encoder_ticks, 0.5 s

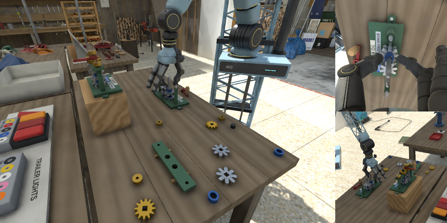R joints 33 18 -10 129 6 33 -8, 419 -319 112, 0 0 -100, 77 -63 0, 30, tips 0 -30 176, 30 105 172, 0 23 178, -30 103 173. Torso joints 450. Base. Camera 1179 -36 436, -79 -31 -52, -36 93 -2
2422,2253,1936,3520,2115,2422,1957,30,0,-30,176,30,105,172,0,23,178,-30,103,173,450,0,0,2048

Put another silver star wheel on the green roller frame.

2277,2273,1943,3487,2106,2436,2193,62,0,-45,176,30,119,162,0,41,178,-30,124,157,450,0,0,2048
